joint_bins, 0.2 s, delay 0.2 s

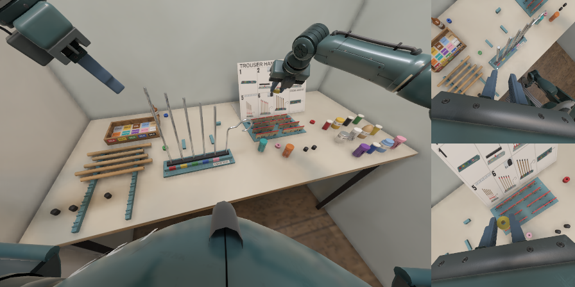R joints 99 35 -91 76 72 -70 -130, 667 -210 1035, 57 0 -82, -9 -99 -6, 24. L joints 99 61 -53 118 107 -103 22, 385 224 1166, 33 -28 -90, -64 -77 0, 24. Torso joints 358. Base. Head 3 46. Camera 110 4 1287, 70 3 -72, 5 -100 0

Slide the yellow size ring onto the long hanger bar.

135 123 131 146 132 122 136 0 128 128 128 128 128 128 128 55 128 128 128 128 128 128
